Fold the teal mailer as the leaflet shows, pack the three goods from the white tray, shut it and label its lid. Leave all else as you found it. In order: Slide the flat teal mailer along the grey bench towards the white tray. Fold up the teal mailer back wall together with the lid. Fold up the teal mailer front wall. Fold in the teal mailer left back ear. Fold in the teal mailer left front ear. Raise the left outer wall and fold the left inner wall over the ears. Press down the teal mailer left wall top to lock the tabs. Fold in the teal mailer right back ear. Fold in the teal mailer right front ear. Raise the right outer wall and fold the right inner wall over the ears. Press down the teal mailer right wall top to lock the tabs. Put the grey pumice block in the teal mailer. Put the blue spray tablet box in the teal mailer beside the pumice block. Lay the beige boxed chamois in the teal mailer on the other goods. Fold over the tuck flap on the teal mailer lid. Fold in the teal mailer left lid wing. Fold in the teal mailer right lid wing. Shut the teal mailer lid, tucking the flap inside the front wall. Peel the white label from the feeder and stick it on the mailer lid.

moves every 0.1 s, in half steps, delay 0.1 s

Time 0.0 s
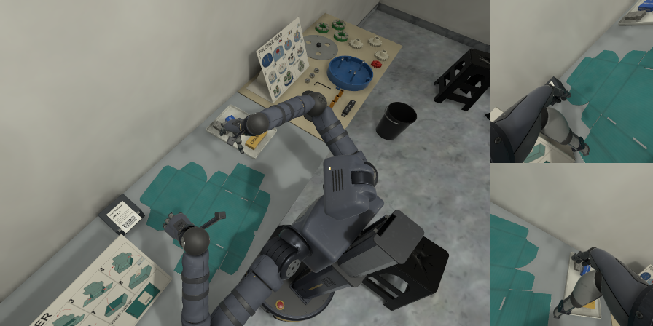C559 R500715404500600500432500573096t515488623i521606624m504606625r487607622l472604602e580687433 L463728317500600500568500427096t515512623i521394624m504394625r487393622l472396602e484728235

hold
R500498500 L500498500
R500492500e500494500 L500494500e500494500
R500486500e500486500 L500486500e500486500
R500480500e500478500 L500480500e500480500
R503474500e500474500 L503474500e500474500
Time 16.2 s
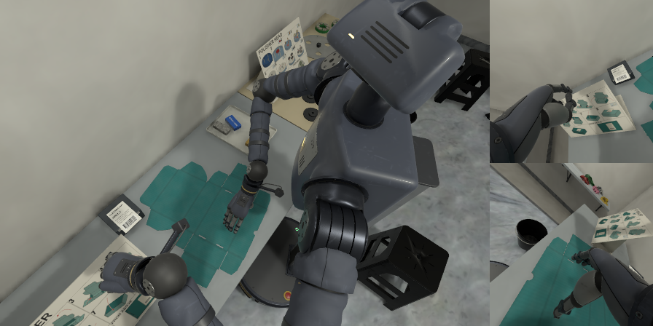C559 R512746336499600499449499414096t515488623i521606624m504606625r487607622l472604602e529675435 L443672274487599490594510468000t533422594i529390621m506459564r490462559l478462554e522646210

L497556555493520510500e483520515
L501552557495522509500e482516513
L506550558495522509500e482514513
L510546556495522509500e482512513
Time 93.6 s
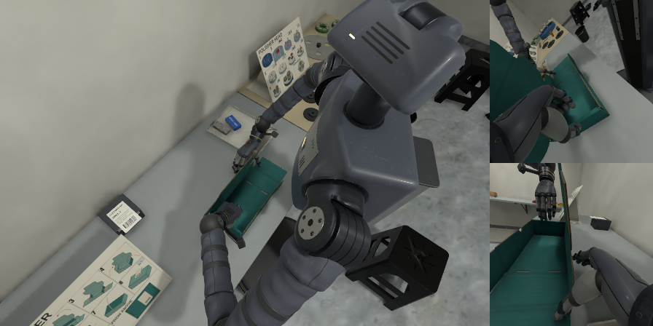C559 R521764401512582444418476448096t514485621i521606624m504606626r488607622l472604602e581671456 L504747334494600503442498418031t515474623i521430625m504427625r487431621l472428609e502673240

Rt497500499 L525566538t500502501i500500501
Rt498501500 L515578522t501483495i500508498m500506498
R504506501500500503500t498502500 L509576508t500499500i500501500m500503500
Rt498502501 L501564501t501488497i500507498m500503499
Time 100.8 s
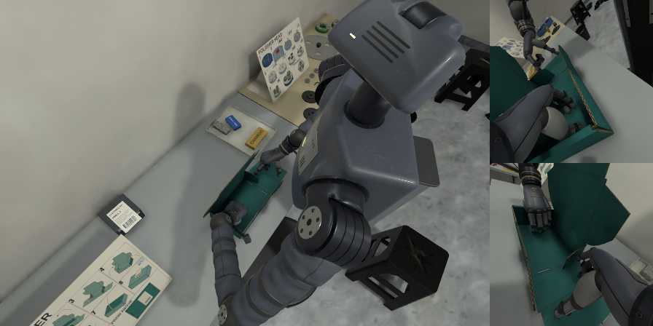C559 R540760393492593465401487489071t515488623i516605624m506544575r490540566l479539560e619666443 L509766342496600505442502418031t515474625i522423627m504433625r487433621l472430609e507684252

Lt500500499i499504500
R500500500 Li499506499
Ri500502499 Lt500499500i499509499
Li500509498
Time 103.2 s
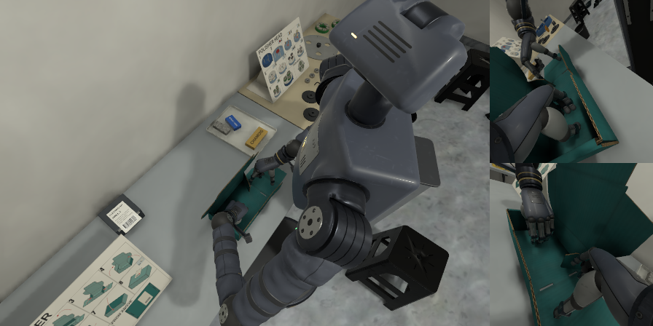C559 R531761382485594469402483496066t515488623i516593627m506544575r490540566l479539560e619674433 L509767343494600505442500418026t514474624i520433625m504433625r487433621l472430609e507684253

R483500498i500505499
Li501498502
R500498500501500499500 L500526486
R510482493507500487500i499502499 Lt502501501
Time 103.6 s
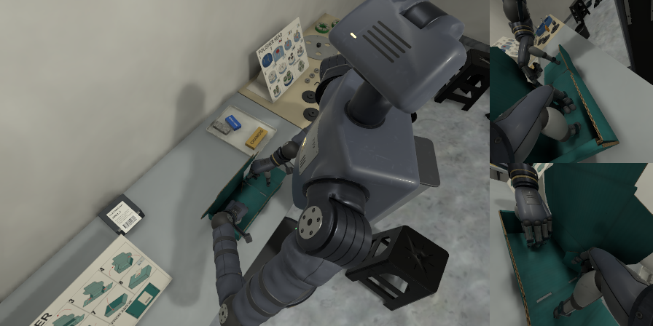C559 R528761382485594470401484498068t515488623i516597626m506544575r490540566l479539560e616677432 L509767343494600505442500418026t515474624i521434625m504433625r487433621l472430609e507684253

R522464485514502474500 Li501496501
R525458488516504469500
R524462495516504466500i500501500 Li501496501
R528470497516502471500 Li501496501
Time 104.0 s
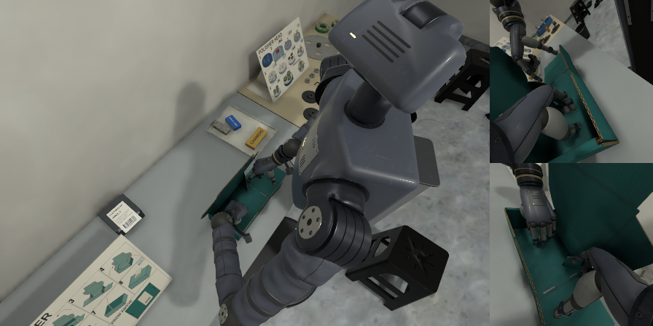C559 R533754380502598479400502499068t515488623i515598625m506544575r490540566l479539560e612675439 L509767343494600505442501418025t515473625i521433625m504433625r487433621l472430609e507684253

R534480494517504483500i500499501e504502493
R536496485517508502500i500503500e539502465
R538510481517510519500i500506499e565498441 Li501496501
R527518490518510528500i500507498e568496435
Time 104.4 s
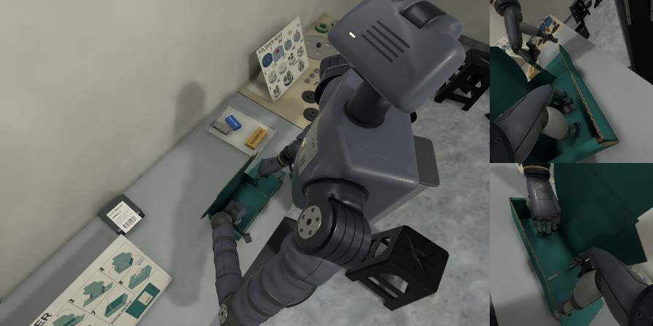C559 R540751378507599491400508505069t515488623i515600626m506544575r490540566l479539560e613675438 L509767343494600505442500418025t515473625i521433625m504433625r487433621l472430609e507684253

R506520503518508528500e548498444
R482518516510496518500
R465512522504484507500 Lt501502500
R454506517501472501500
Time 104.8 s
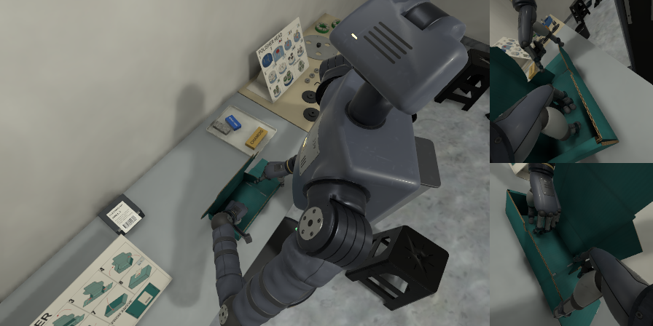C559 R540755380491600500401491506072t515488623i515605624m506544575r490540566l479539560e622674428 L509767342494600505442500418025t515473625i521433625m504433625r487433621l472430609e507684253

R449502504500464500500 Lt501503500
R445498488499464499500
R443498476499466499500 Lt501502501
R444498463500476500500 Li500495502
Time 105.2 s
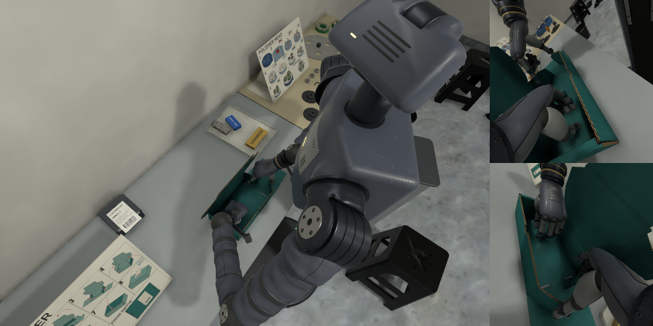C559 R530755379491600498402491482073t515486622i515605624m506544575r490540566l479539560e610677438 L509767343494600505442501418026t515474624i521433625m504433625r487433621l472430609e507684253

R448500456t500502501
R462500453500510500500
R476500458500528500500t501503501e508540431 Lt501502501
R492500462499538499500
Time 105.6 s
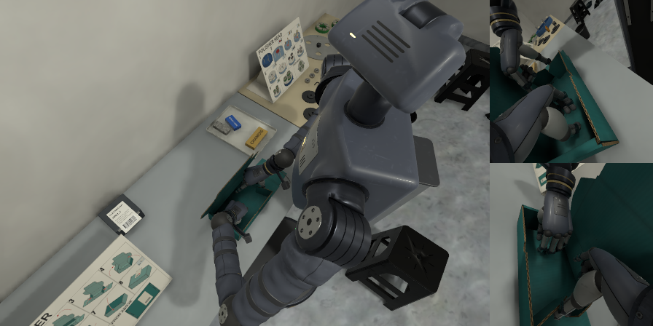C559 R521755371491600499402491480072t514487623i515605624m506544575r490540566l479539560e601684435 L509767343494600505442501418026t515474624i521434625m504433625r487433621l472430609e507684252

R501500467500538500500
R502500480500524500500t502501500 Li501494501
R500500492500510500500
R497502500
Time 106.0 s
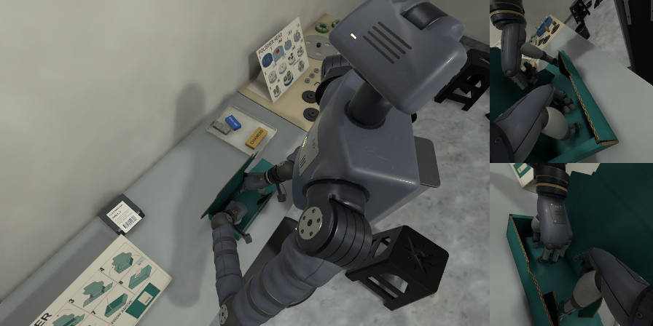C559 R520755365491600500400491501070t514490623i515605624m506544575r490540566l479539560e606689420 L509767342494600505442501418025t515473625i521433625m504433625r487433621l472430609e507684252

Rt502499500 Lt501504500
Rt502499499
Rt502499499
Rt502501500
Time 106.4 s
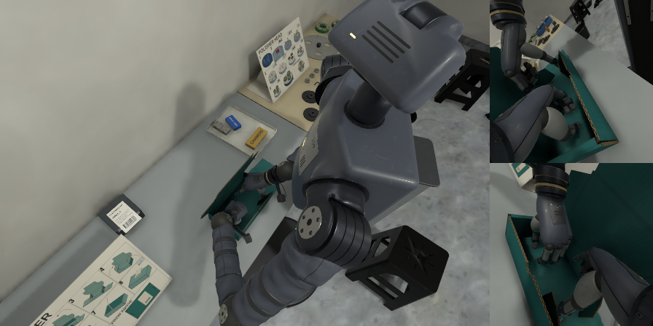C559 R520755365491600500400491501070t515490623i515605624m506544575r490540566l479539560e606689419 L509767343494600505442501418026t515473624i521433625m504433625r487433621l472430609e507684252

Rt503502501
Rt502502501 Li501494502
Lt501503501
hold
hold
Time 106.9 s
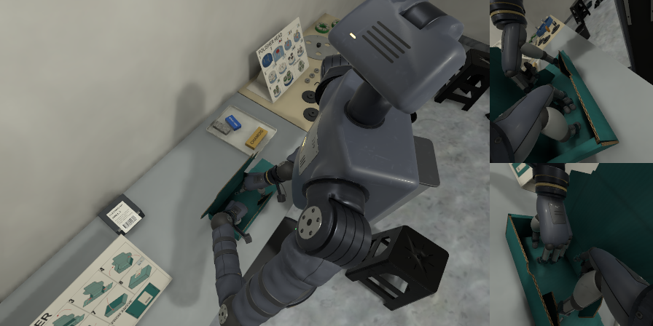C559 R520755365491600500400491501067t517492624i515605624m506544575r490540566l479539560e606689419 L509767343494600505442501418026t515474624i521433625m504433625r487433621l472430609e507684252

Rt500500499 Lt502503502
R497498500500498500500t499508502i500496501
R501486501500486500500t499512500i500488501 Li502493502
R504474504500474500500t499515493i500488501
R506470508500468500500t500510491i500491499 Lt501505501
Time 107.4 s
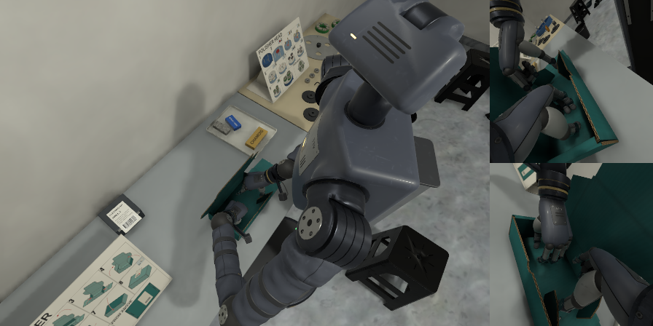C559 R521753365491600500401491495053t515502625i515596626m506544575r490540566l479539560e606689421 L509766342494600505442500418025t515472625i521432626m504433625r487433621l472430609e507684252

R509470514499466501500t501510484i500490490
R517476522499466501500t500505491i500488484 Lt501506500i501494501
R525482532499468501500t500505492i501489484
R532488542500468500500t499505497i500499502m500500499r500500499l500500499
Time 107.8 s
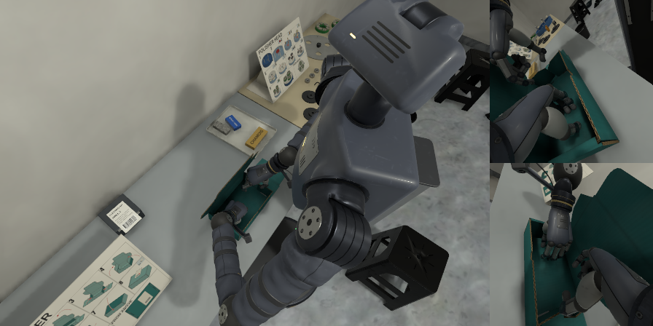C559 R524747369490599497405490470034t516514610i515580614m506544575r490540566l479539560e602683436 L509767343494600505442501418025t516473625i521433625m504433625r487433621l472430609e507684252

R536492549500468500500t501514495i501491503m500500497r500500497l500500498
R539500557500466500500t500501500i500499499m500500499r501500500l500499500
R542506560497466500500t500507500i502487490m500500499r500500499l500500499 Lt500505501i500493502
R545516566497468500500t501513497i503483487m500500497r500500497l501500497
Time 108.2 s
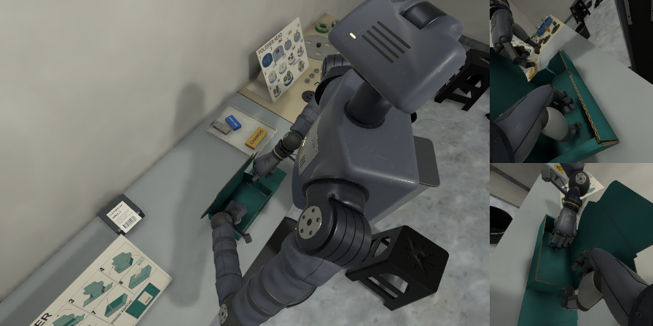C559 R533746380491599495415489448023t516521607i516574612m506544573r490540565l478539559e600669453 L509767343494600505442501418026t515474624i521433625m504433625r487433621l472430609e507684253

R548522568500468500500t500497499i499505500m500500501r500500501l500500501
R548530571500468500500t500491500i499511501
R545534571500470500500m500500502r500500502l500500502
R541542567500474500500m500500501r500500501
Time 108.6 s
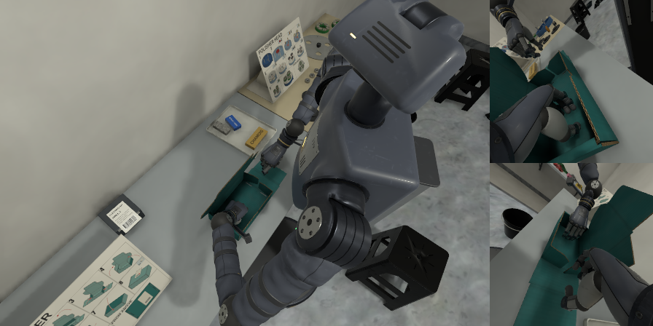C559 R544751394492599492430488429025t516520607i516575609m506544573r490540566l478539560e598654463 L509767343494600505442501418026t515474624i521433625m504433625r487433621l472430609e507684252

R537550560499478499500t500498500 Li501492502
R531562552500484500500 Lt501505502
R523566539500490500500
R512544520
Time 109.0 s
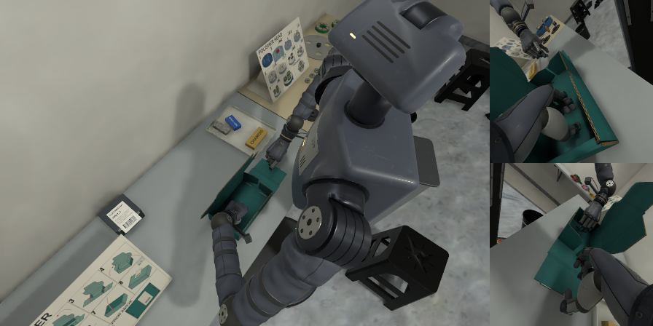C559 R552763407493599490441488420030t516516607i516578608m506544574r490540566l479539559e599652464 L509767342494600505442501418026t515473624i521433625m504433625r487433621l472430609e507684252

hold
R497502500
Lt501506501
R497494500t499496505i499505506
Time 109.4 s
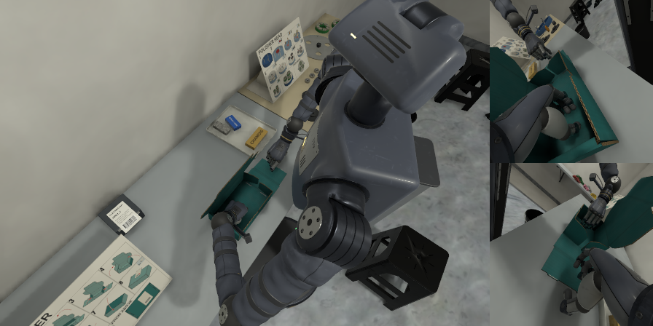C559 R553766408493599490442488419030t516516607i516578608m506544574r490540566l479539559e600655462 L509766342494600505442500418025t515473625i521433626m504433625r487433621l472430609e507684252

R496470499499504499500t499492512i498512517
R496450496497508497500t499483516i499520516 Lt501507501
R494454492493518496500t500477511i500522508
R490470490489528492500 Li502492502
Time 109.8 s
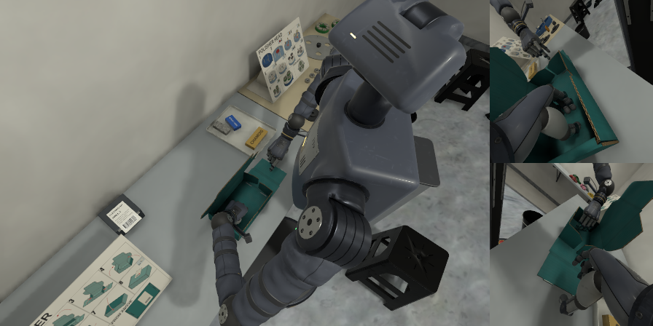C559 R552759408494599489438487422051t515504622i514595625m506544574r490540566l479539559e600651464 L509766342494600505442500418025t515473625i521433625m504433625r487433621l472430609e507684252

R490484490487534490500t501488500
R488492489487534490500t500495499
R491496489487534490500 Lt501507500i501491501
R490494487487534490500
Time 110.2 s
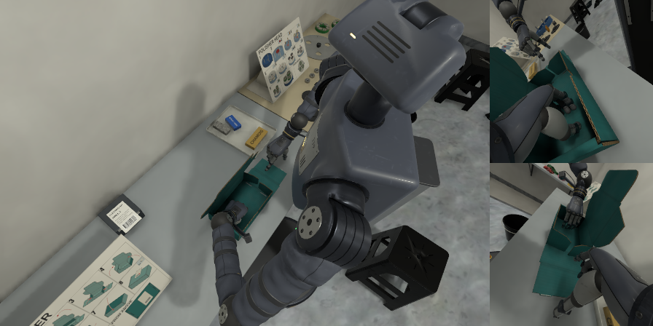C559 R551756405497598481421486441072t515488623i515606624m506544574r490540566l479539559e606650462 L509766343494600505442501418025t515473625i521433626m504433625r487433621l472430609e507684252

R490494487487534490500
R490494487489534492500
R491494489489534492500
R491496489487534490500
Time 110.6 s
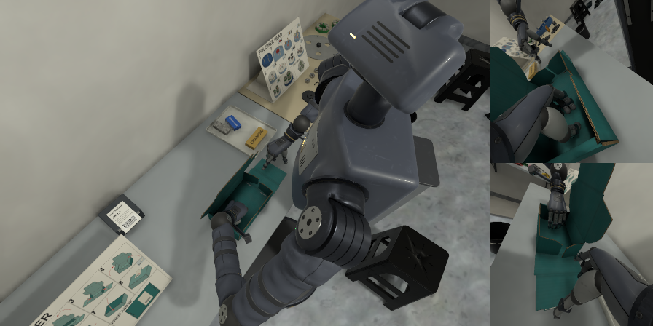C559 R549754402497596472408487464072t515488623i515606624m506544574r490540566l479539559e613652457 L509767343494600505442501418026t515474624i521433625m504433625r487433621l472430609e507684253

R486502486487532490500
R478510482489530492500 Lt501506502
R471520472494518497500 Li501491503
R467526463499508501500
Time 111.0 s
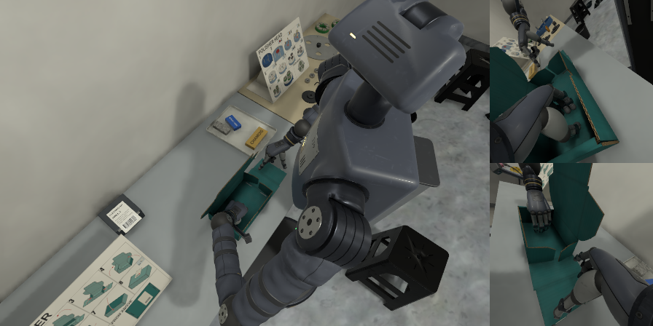C559 R546755399496593464401490487072t515488623i515606624m506544574r490540566l479539559e620656450 L509767343494600505442501418026t515474624i521433625m504433625r487433621l472430609e507684253

R465524450503504508500 Lt501507502
R463520440505506513500
R458512437504508510500 Li501490502
R449506443506510506500
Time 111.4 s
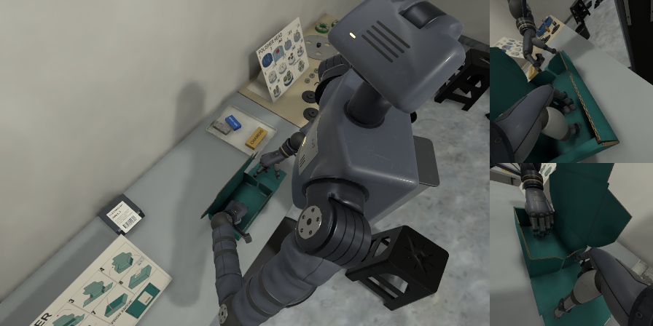C559 R538760388488593466402484492072t515488623i515606624m506544574r490540566l479539559e622668437 L509766343494600505442501418026t515474625i521434626m504433625r487433621l472430609e507684252

R443502459504510501500e489544448
R443500476503510500500e478536468 Li501489502
R463500489i501501500
Li501489501
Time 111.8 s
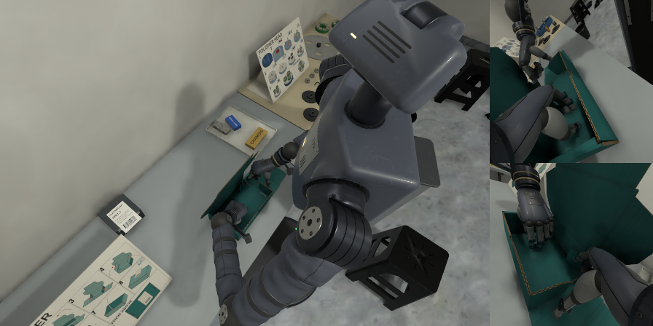C559 R527761380484594470401483498071t515488623i515604624m506544574r490540566l479539559e620678426 L509766343494600505442501418025t515473625i521433626m504433625r487433621l472430609e507684253

R497500500 Lt501507501
Ri500502499
Lt501508501
hold
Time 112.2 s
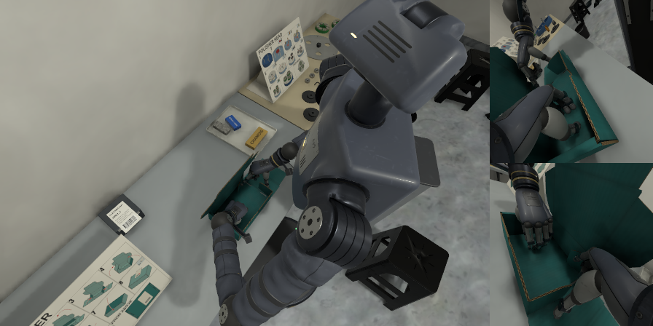C559 R526761380484594470401483498071t515488623i516604624m506544574r490540566l479539559e619679425 L509767342494600505442500418025t515473624i521432625m504433625r487433621l472430609e507684253

Ri500504498
Lt501509501
Ri500506498 Li501491502
Ri499507497
hold
Ri499505498
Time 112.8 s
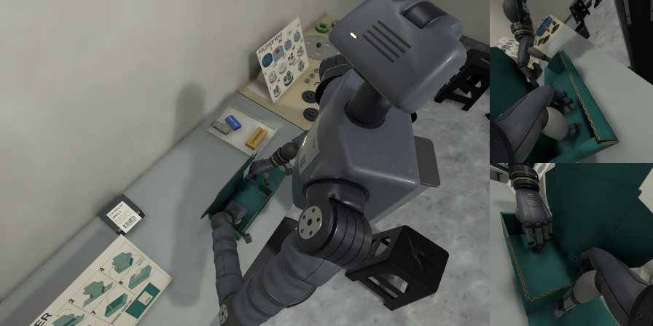C559 R526760380484594470401483498072t515488623i516605624m506544574r490540566l479539559e619679425 L509767342494600505442501418026t515473624i521433625m504433625r487433621l472430609e507684253

R513492501503496500500t500512502i500493501
R540478505506488500500t500516502i500488502
R554468513507480501500
R550470523509474503500i500488495 Li501490503
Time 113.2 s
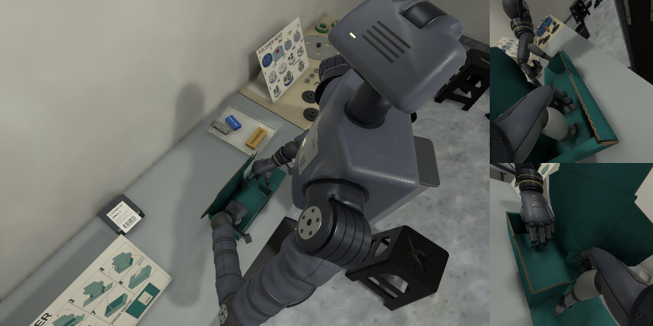C559 R530758381486595471402483494061t515496624i515599625m506544574r490540566l479539559e621675428 L509767342494600505442501418026t515473624i521433625m504433625r487433621l472430609e507684253

R540476533510470504500i500489490
R532480539509470503500t500496499i500488484
R525482540509470503500i500493497
R523488539509470503500t500515500i501486496m500500498r500500498l500500498
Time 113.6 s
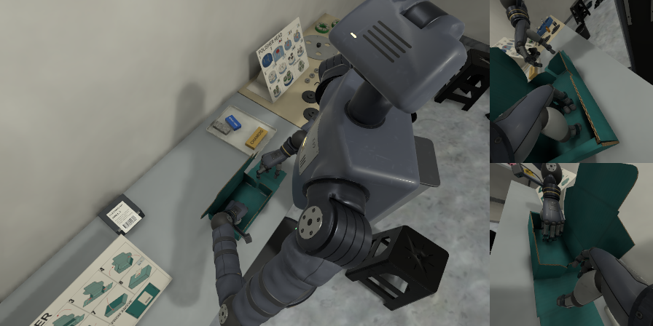C559 R540752387489596475406482472044t516504625i515582616m506544574r490540566l479539559e621664442 L509766343495600505442501418028t515476624i521434626m504433625r487433621l472430609e507684253

R522492538510470504500t500503499i501498495m500500501r499500500l501500500 Lt500504501
R519496535510470504500t500505494i500501493m500500501l500500501 Lt500503501
R518500531511470503500t501503485i500505495r500500501
R516504529511470503500t501514486i500499499m500500499l500500501 Lt500502501i501488501
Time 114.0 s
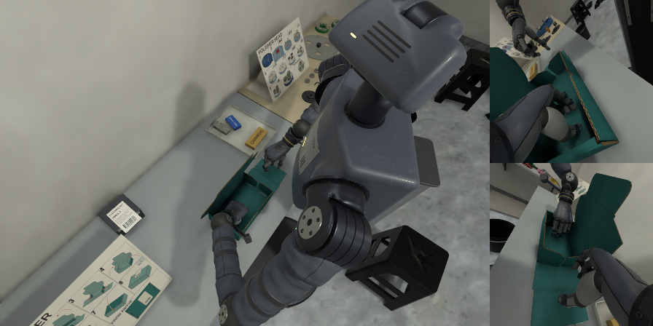C559 R546750395491598480415482451037t516508624i516576609m506544574r490540566l479539559e614654455 L509766342495600505442501418028t515476625i521433626m504433625r487433621l472430609e507684252

R515506528509470503500t501522495i502486494m500500497r500501498l501500498
R513508529509470503500t499497500i500501500m499500500r500501500l501500500 Lt500502501
R513518529509472503500t499496497i500502500m500500501r500500501 Li502490501
R512534525509474503500t500492493i499509502l500500501 Lt500503501
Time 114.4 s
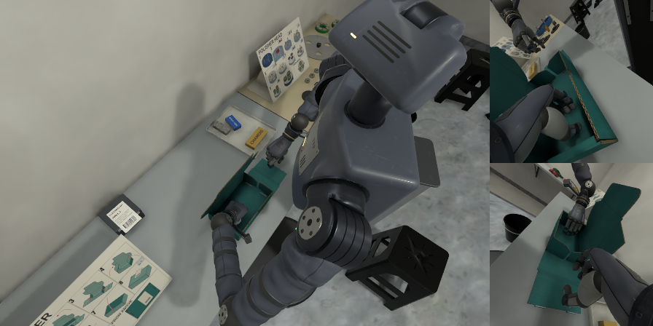C559 R550752402492599486429485432017t516524614i517569605m506544573r490541565l479539559e606648463 L508766342494600505442500418028t515474625i521431626m504433625r487433621l472430609e507684252

R506552520507478501500 Lt499503500
R502570513506486500500 Li501492502
R500562506503492500500
R500532500 Li501493502
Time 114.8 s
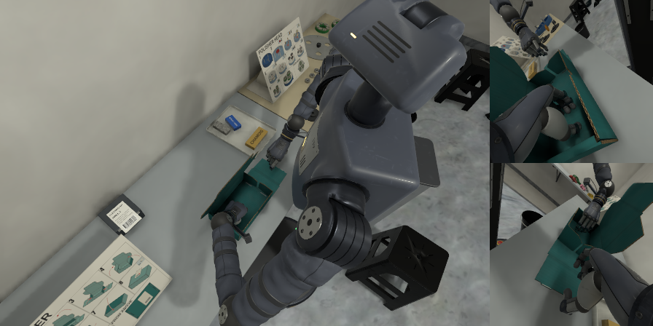C559 R552762406493599490440488421029t516516607i516578607m506544574r490540566l479539560e599653463 L508767342494600504442500418028t516474625i521431625m504433625r487433621l472430609e507684252

hold
Lt499501501
hold
Lt499500500
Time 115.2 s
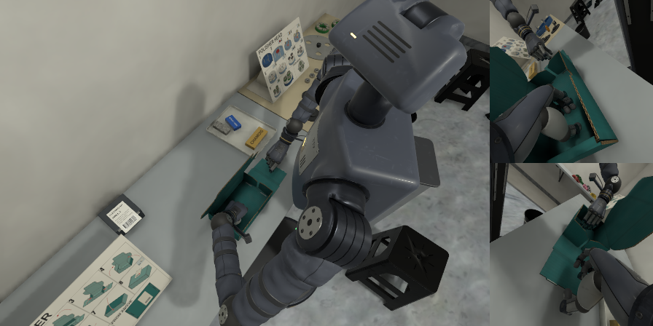C559 R552766406493599490442488420030t516516607i516578607m506544574r490540567l479539560e599656462 L509767342494600505442500418028t515475625i521432625m504433625r487433621l472430609e507684252

R497504500 Li501493502
R497522500
R497536497 Lt498500500
R497528497
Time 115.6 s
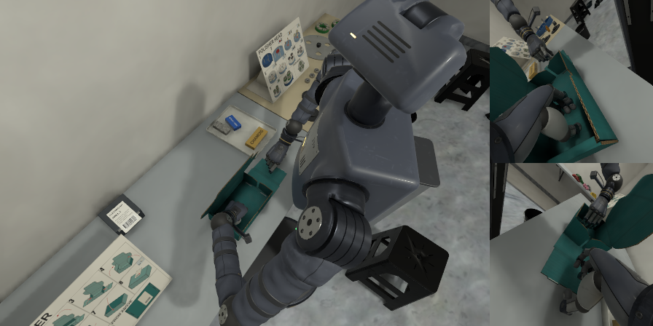C559 R552769406493599490441488420030t516516607i516578607m506544574r490540567l479539560e598657461 L509766342494600505442501418028t515476625i521432626m504433625r487433621l472430609e507684252

Lt498499500
R494506494 Li502493501
R490506490t499499500 Lt499498500
R487506485
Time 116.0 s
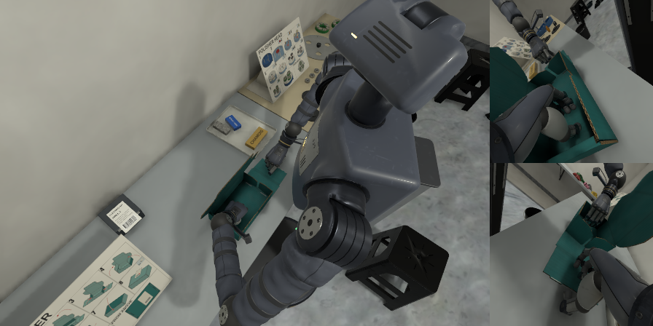C559 R551771405493599491441489420030t516516607i516578607m506544574r490540567l479539560e598660460 L509767342494600505443501418028t515475624i521432626m504433625r487433621l472430609e507684252

R485504483497500503500
R488494489490500507500 Lt498498500
R493482493480500512500 Li501495502
R493470493476500516500t500503499 Lt498497500
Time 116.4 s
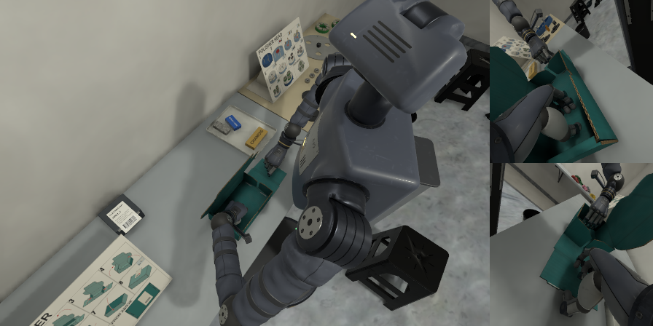C559 R550770403490599487442484420032t516513608i516578607m506544574r490540567l479539560e598661459 L509767342494600505443500418028t515475625i521432625m504433625r487433621l472430609e507684252

R491460492476500516500
R485450483483500512500t500505498
R480440475492500506500t499505498 Lt498496499
R472434465t499506497 Lt498495499
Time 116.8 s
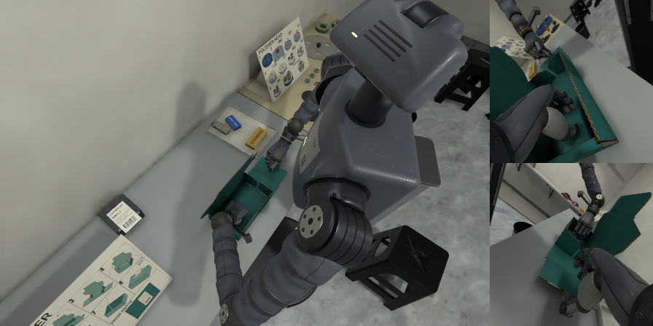C559 R549761402482595475444469423032t516513608i516578607m506544574r490540567l479539560e604658458 L509766342494600504443500418028t515476625i521433626m504433625r487433621l472430609e507684252

R468432458 Li502494501
R462432450
R456436444
R451446436t499500500
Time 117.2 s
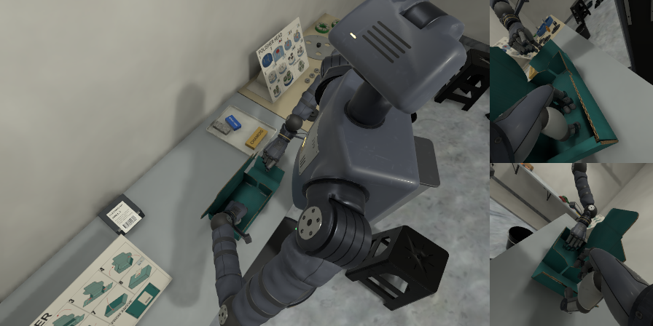C559 R542747393481595474444468423027t516519606i516578607m506544574r490540567l479539560e602652463 L509767342494600505443501418026t514473624i521432625m504433625r487433621l472430609e507684252

R448456430t500499500 Lt500498500
R443468423t500498500
R443480426t500498500
R449484432 Li501493502
